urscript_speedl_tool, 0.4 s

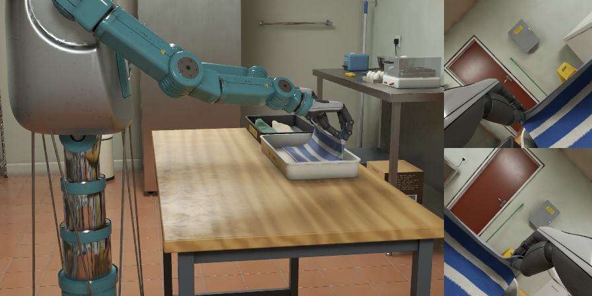R 325 332 1692, 46 88 8, 87 -47 13, 0, tips 15 44 123, 20 53 126, 4 50 124. L 288 332 1974, 47 88 4, -88 47 -9, 0, tips 13 -42 125, 21 -51 126, 5 -52 125. Base. Camera 437, 0 21 98, 100 1 0

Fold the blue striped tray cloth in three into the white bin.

speedl(in_tool([0.001, -0.053, 0.035, 0.07, 0.00, -0.01]), a=5) # right
rq_move(255) # right
set_thumb([0.000, 0.000, 0.000]) # right
set_index([0.000, 0.000, 0.000]) # right
set_middle([0.000, 0.000, 0.000]) # right
speedl(in_tool([0.001, 0.054, 0.034, -0.08, 0.01, 0.00]), a=5) # left
rq_move(255) # left
set_thumb([0.000, 0.000, 0.000]) # left
set_index([0.000, 0.000, 0.000]) # left
set_middle([0.000, 0.000, 0.000]) # left
set_base([0.000, 0.000, 0.000])
